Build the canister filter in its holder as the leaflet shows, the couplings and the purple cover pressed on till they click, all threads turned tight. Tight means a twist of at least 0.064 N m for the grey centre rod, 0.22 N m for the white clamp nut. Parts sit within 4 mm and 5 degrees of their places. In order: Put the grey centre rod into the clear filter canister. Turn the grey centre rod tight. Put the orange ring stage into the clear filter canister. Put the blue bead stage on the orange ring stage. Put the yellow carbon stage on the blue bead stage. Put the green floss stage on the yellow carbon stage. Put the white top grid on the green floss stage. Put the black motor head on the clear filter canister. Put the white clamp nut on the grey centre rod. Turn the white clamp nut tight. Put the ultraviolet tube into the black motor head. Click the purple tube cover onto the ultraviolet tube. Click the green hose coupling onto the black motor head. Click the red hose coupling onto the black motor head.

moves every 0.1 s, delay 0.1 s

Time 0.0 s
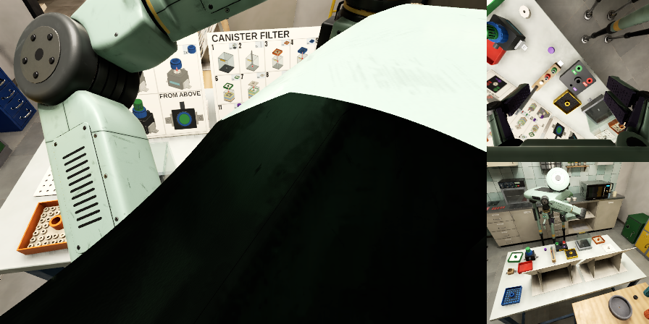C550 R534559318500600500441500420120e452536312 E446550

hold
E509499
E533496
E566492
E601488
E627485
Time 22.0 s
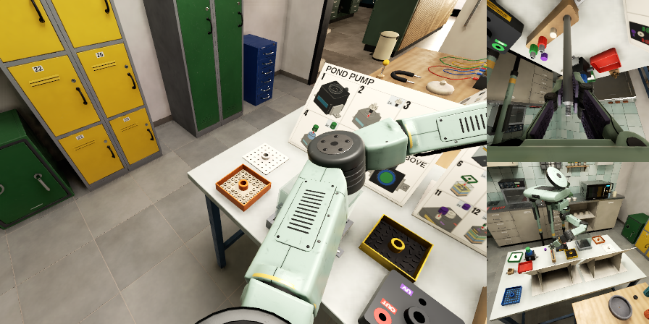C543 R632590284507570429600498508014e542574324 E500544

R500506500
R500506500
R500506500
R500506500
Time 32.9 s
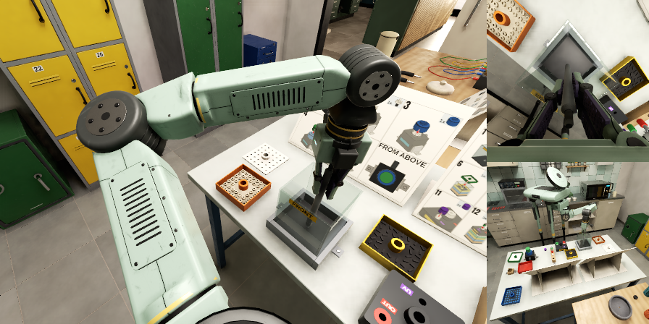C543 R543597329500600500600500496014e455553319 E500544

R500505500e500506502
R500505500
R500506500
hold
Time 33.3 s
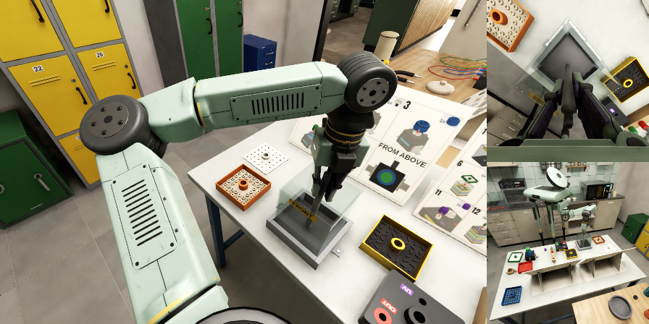C543 R543599329500600500600500496014e455555320 E500544

R500500500
hold
hold
hold
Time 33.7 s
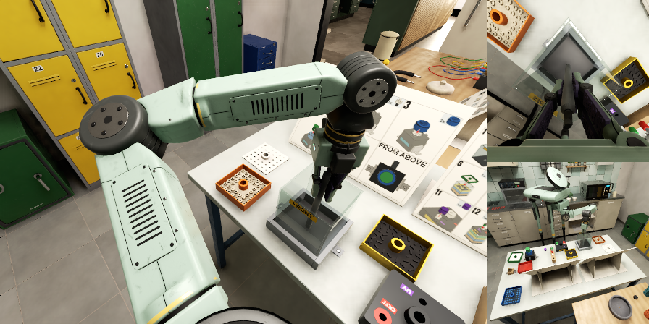C543 R543599329500600500600500496014e455555320 E500544

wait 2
R501500499500512500500
R501500499500525500500e500500500
R501500500499539500500e500499500
R500500500499548500500e500502501
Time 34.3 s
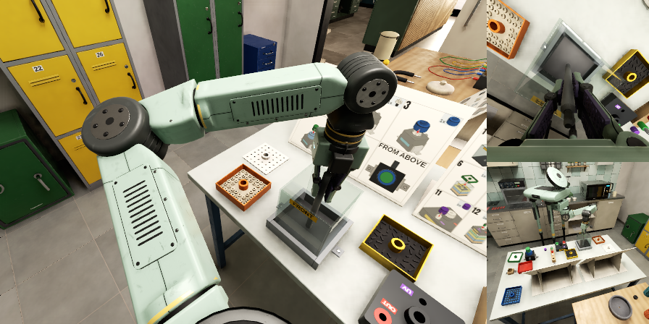C543 R543599329500600500598500479014e455555320 E500544

R501500500500553500500e500502501
R501500499500554500500e500500500
R501500499500554500500e500497499
R500500499500555500500e500500500
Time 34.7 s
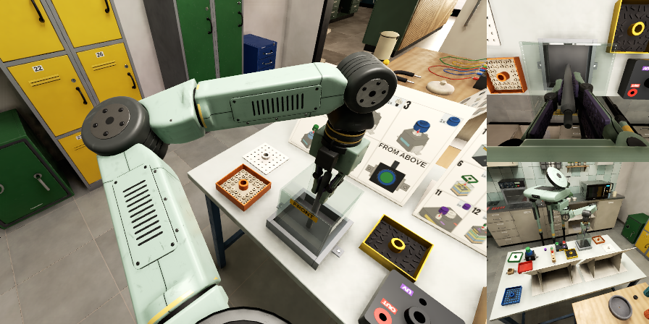C543 R543599329500600500561500421014e455555320 E500544

R500500499500554500500e499498499
R500500499500554500500
R500500498499555500500e500498499
R500500498499555500500
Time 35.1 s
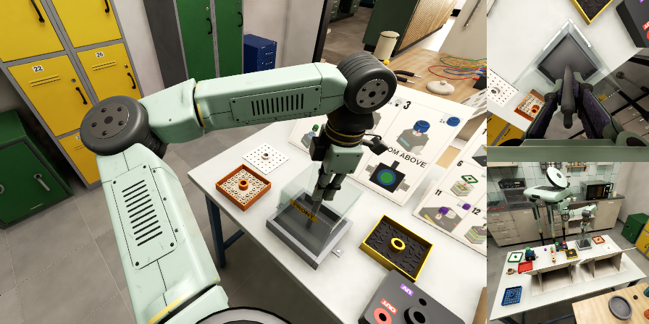C543 R543599329500600501489501401014e455556320 E500544

R500500498499554500500e499496498
R500500498500554500500e500500500
R500501498500555500500e498494497
R500501498500554500500
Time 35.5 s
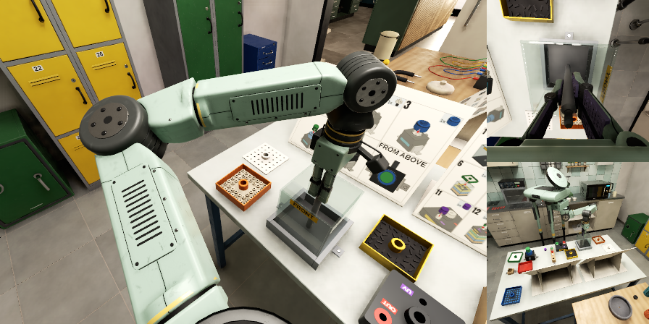C543 R543599329500600501417501445014e454555320 E500544

R500501499499554501500e501501501
R500500499499555501500e501501501
R500500499500555500500e499496498
R499500499500555500500e499499499
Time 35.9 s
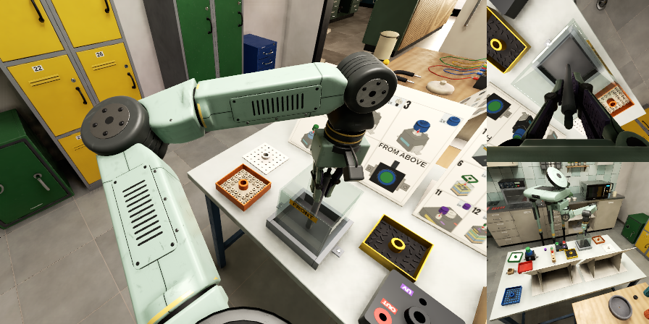C543 R543599329500600500402500518014e455555320 E500544

R499500499500554500500e500504501
R499500500500552500500e500501500
R500500500500545500500
R500500500500534500500
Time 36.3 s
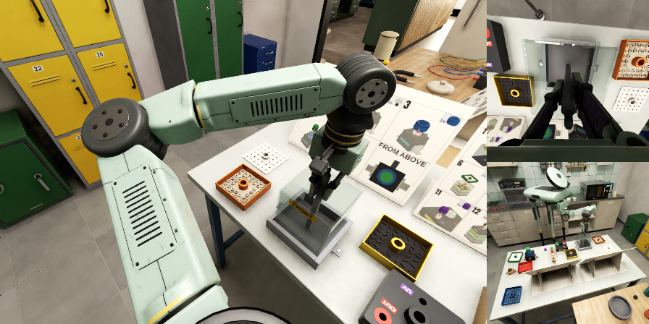C543 R543599329500600500440500580014e454556320 E500544

R500500500500519500500
hold
hold
hold
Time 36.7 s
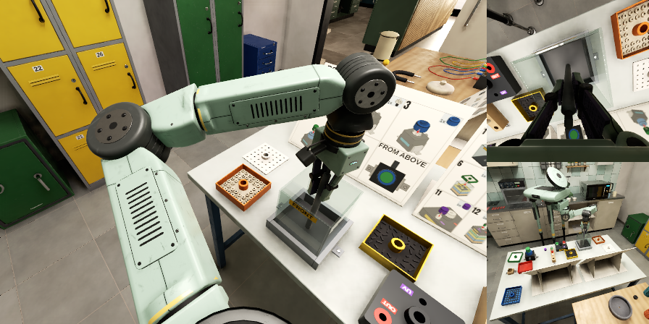C543 R543599329500600500461500592014e455558321 E500544

R500500500500500500510
hold
hold
hold
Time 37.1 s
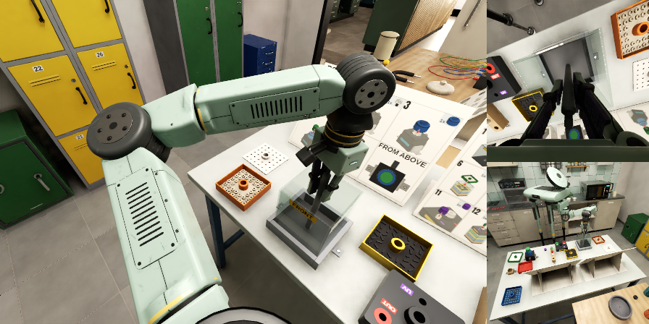C543 R543599329500600500461500592021e455558321 E500544

R500500500500493500500
R500500500500482500500
R500500500500468500500e498483493
R500500500500455500500
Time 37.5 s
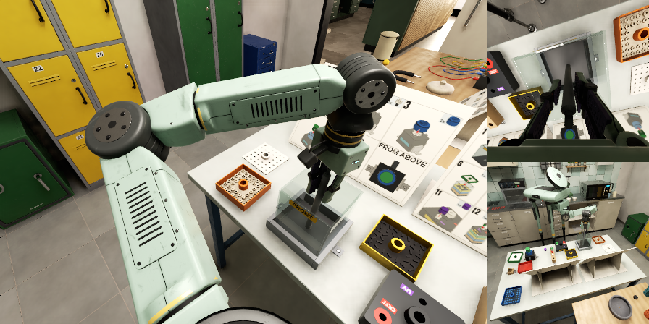C543 R543599329500600500451500587024e455557320 E500544

R500499500500448500500
R500500500500446500500
R500500500500446499500e499488494
R500500500500445499500e499493496
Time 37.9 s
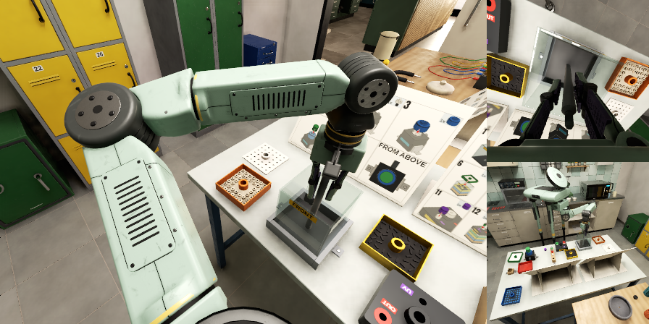C543 R543599329500600500407500536024e454548317 E500544

R501500500500445499500e500500500
R500500500500444500500e501499500
R500500500500445500500e501504502
R500500501500446500500e500498499
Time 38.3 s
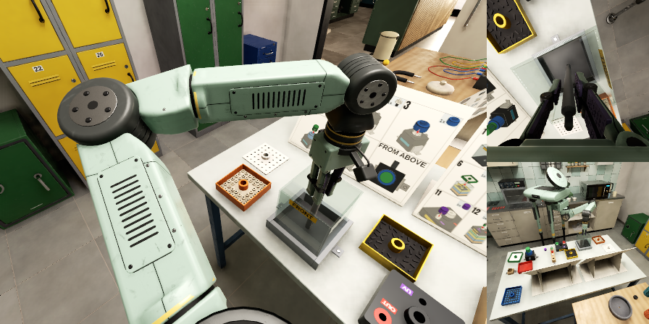C543 R543599329500600500409500460024e454546316 E500544

R500500500500445500500e500502501
R500499500500446500500e500497499
R500500500500446500500e500502501
R500500500500445500500e500502501
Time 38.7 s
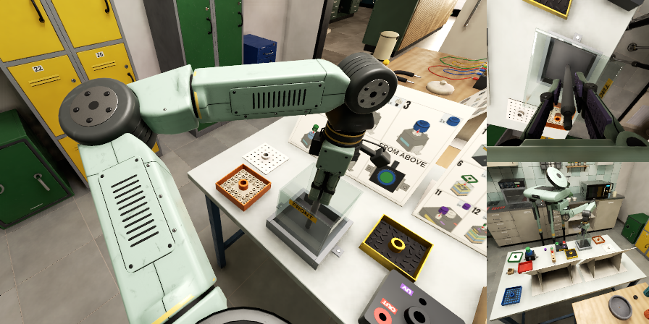C543 R543599329500600500472500404024e454546316 E500544

R500500500500446500500e499503501
R500500500500445500500e499500500
R500500500500446500500e500500500
R500500500500445500500e499499499
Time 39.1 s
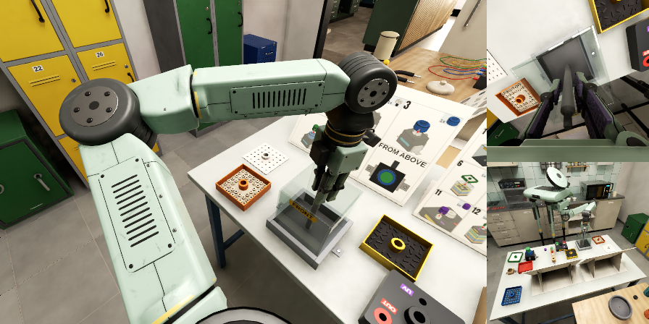C543 R543599329500600500538500407024e454547316 E500544

R500500500500445500500e499499499
R500500500500445500500e499498499
R500500500500446500500e500498499
R500500499500446500500e500504502
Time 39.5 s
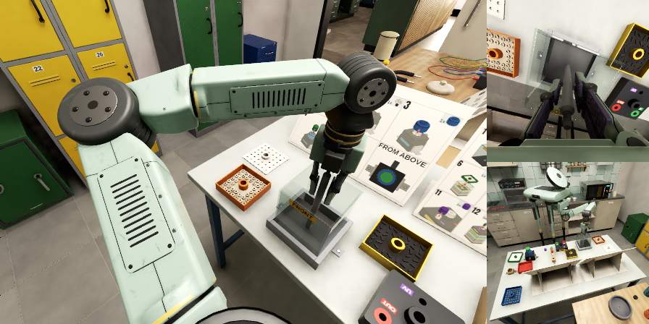C543 R543599329500600500592500462024e454546316 E500544

R500500499500445500500e500500500
R500500500500445500500e499501500
R500500500500446500500e500497498
R500500500500444500500e500502501
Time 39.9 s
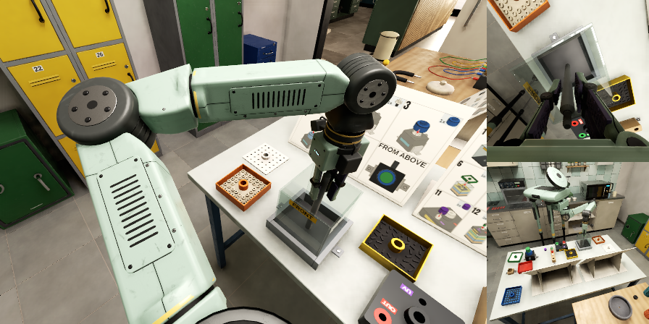C543 R543599329500600500593500536024e454546316 E500544

R500500500500450500500e500499500
R500500500500461500500
R500500500500474500500
R500500500500487500500
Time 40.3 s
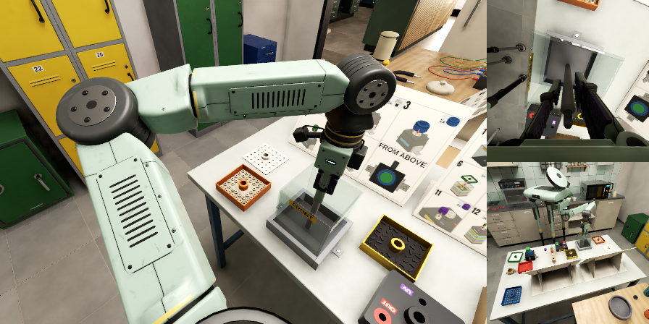C543 R543600329500600500548500588024e454545315 E500544

hold
hold
R500500500500501500486
hold
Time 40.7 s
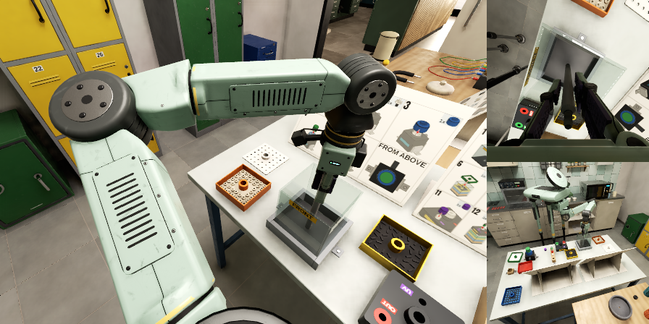C543 R543600329500600500538500593024e454544314 E500544

R500500500500500500500
hold
hold
hold
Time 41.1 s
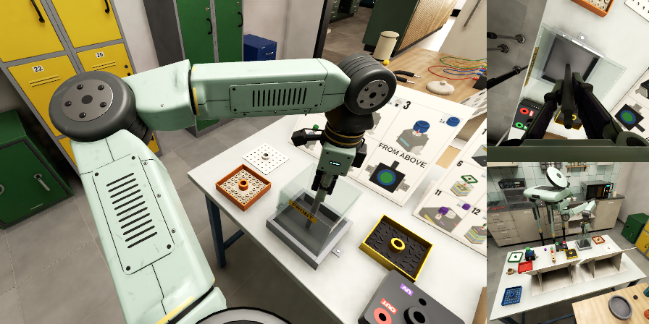C543 R543600329500600500538500593014e454544314 E500544

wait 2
R500500500500512500500
R500500500500525500500e500515507
R500500500500539500500
R500500500500548500500
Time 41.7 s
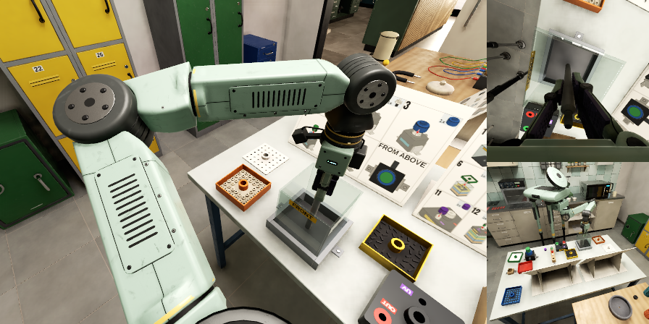C543 R543599329500600500553500585014e454546316 E500544

R500500500500553500500
R500500500500554500500
R500500501500554500500e501509504
R500500501500552500500
